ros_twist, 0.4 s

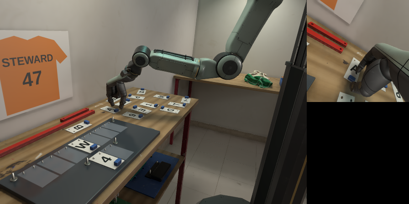R 664 33 40, -1 0 -100, 92 -40 0, 18, tips 19 30 149, 20 82 150, 8 52 89, -14 49 80. Base. Camera 349 906 381, 15 -93 -33, -98 -18 6

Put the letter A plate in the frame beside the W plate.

twist: {linear: {x: 0.000, y: 0.001, z: -0.040}, angular: {x: 0.02, y: -0.01, z: 0.02}}
gripper: {position: 0.007}
thumb: {thumb_x: 0.000, thumb_y: 0.018, thumb_z: 0.000}
index: {index_x: 0.004, index_y: -0.022, index_z: 0.001}
middle: {middle_x: 0.000, middle_y: 0.000, middle_z: 0.000}
ring: {ring_x: 0.000, ring_y: 0.000, ring_z: 0.000}
cmd_vel: {linear: {x: 0.000, y: 0.000}, angular: {z: 0.000}}
